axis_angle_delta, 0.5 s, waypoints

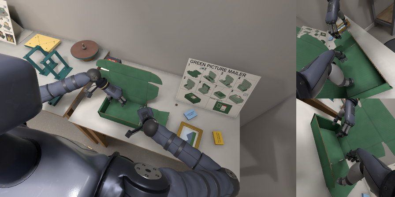R 397 -126 115, 16 -7 -98, 77 64 8, 73, tips 15 3 124, 21 91 125, 4 91 125, -12 91 122, -28 93 108. L 456 72 99, 0 0 -100, -2 100 0, 64, tips 15 -7 124, 24 -86 125, 7 -87 125, -10 -40 66, -22 -39 60. Base. Camera 81 -220 885, 51 13 -85, 32 -95 4

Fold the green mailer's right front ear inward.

right position: -7.4 -2.4 -0.2; rotation: -0.02 -0.04 -1.00 33.5; gripper: 7.3; thumb: 0.0 0.1 0.0; index: 0.0 0.0 0.0; middle: 0.0 0.0 0.0; ring: 0.0 0.0 0.0; little: 0.0 0.0 0.0
left position: 0.0 -0.1 -2.9; rotation: -0.09 -0.41 0.91 0.1; gripper: 6.4; thumb: 0.0 0.0 0.0; index: 0.0 0.0 0.0; middle: 0.0 0.1 0.0; ring: 0.0 0.0 0.0; little: 0.0 0.0 0.0
base: 0.0 0.0 0.0
